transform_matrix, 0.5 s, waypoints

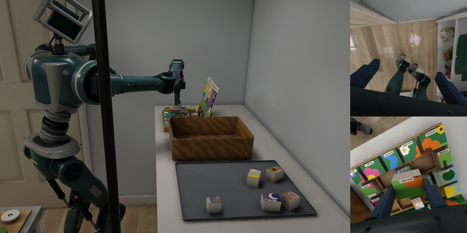R 600 -191 127, 0 -1 -100, 84 54 -1, 55. L 379 263 191, 0 0 -100, 42 -91 0, 110. Base. Camera -613 -1199 630, 72 60 -35, 65 -76 1
right matrix: -0.542 0.840 -0.003 0.600 0.840 0.542 -0.005 -0.191 -0.003 -0.005 -1.000 0.127; gripper: 0.055
left matrix: 0.907 0.421 -0.004 0.379 0.421 -0.907 -0.003 0.263 -0.005 0.001 -1.000 0.191; gripper: 0.110
base: 0.000 0.000 0.000

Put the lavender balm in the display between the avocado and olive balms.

right matrix: -0.700 0.714 0.003 0.635 0.714 0.700 -0.004 -0.156 -0.005 -0.001 -1.000 0.109; gripper: 0.053
left matrix: 0.907 0.421 -0.004 0.378 0.421 -0.907 -0.004 0.263 -0.005 0.002 -1.000 0.190
